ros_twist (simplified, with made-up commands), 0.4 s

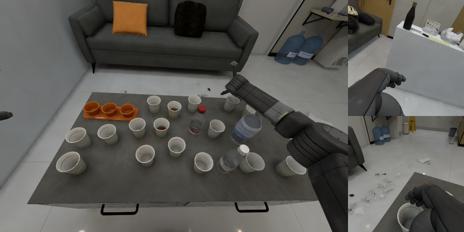R 828 -450 575, 56 2 -83, 4 -100 0, 86, tips 15 -3 125, 21 98 125, 4 97 125, -12 98 122, -28 98 106. L 500 321 824, 80 22 -56, 27 -96 0, 96, tips 15 12 123, 21 -106 124, 4 -106 125, -13 -107 122, -28 -104 102. Base. Camera 328 -15 1030, 61 -15 -78, -14 -99 8

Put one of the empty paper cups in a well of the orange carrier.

right_twist: {linear: {x: -0.003, y: -0.012, z: -0.011}, angular: {x: 0.00, y: 0.00, z: -0.04}}
right_gripper: {position: 0.086}
right_thumb: {thumb_x: 0.000, thumb_y: 0.000, thumb_z: 0.000}
right_index: {index_x: 0.000, index_y: 0.000, index_z: 0.000}
right_middle: {middle_x: 0.000, middle_y: 0.000, middle_z: 0.000}
right_ring: {ring_x: 0.000, ring_y: 0.000, ring_z: 0.000}
right_little: {little_x: 0.000, little_y: 0.000, little_z: 0.000}
left_twist: {linear: {x: 0.000, y: 0.000, z: 0.000}, angular: {x: 0.00, y: 0.00, z: 0.00}}
left_gripper: {position: 0.096}
left_thumb: {thumb_x: 0.000, thumb_y: 0.000, thumb_z: 0.000}
left_index: {index_x: 0.000, index_y: 0.000, index_z: 0.000}
left_middle: {middle_x: 0.000, middle_y: 0.000, middle_z: 0.000}
left_ring: {ring_x: 0.000, ring_y: 0.000, ring_z: 0.000}
left_little: {little_x: 0.000, little_y: 0.000, little_z: 0.000}
cmd_vel: {linear: {x: 0.000, y: 0.000}, angular: {z: 0.000}}
